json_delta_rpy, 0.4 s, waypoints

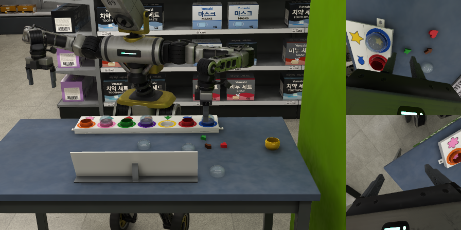R 331 -329 173, 1 0 -100, 4 100 0, 110. L 330 419 92, -1 -1 -100, 97 24 -1, 38. Base. Camera 1926 822 779, -88 -30 -38, -31 95 -2

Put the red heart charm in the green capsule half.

{"right": {"position": {"x": -0.2, "y": -0.1, "z": -0.2}, "rotation": {"roll": 0.0, "pitch": 0.0, "yaw": 0.1}}, "left": {"position": {"x": 52.2, "y": 86.4, "z": -15.4}, "rotation": {"roll": 0.5, "pitch": -0.5, "yaw": -2.7}}}
